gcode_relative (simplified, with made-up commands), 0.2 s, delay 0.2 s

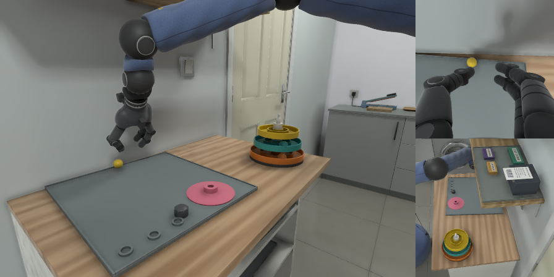R 907 154 943, 60 -5 -80, 12 -98 15, 43, tips 0 -33 177, 15 31 178, -15 32 178. Base. Camera 149 389 1167, 78 -57 -27, -59 -81 0

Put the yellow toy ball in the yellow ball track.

G91 G1 X8.1 Y9.4 Z-10.0 A0.0 B0.0 C0.0 S42.8
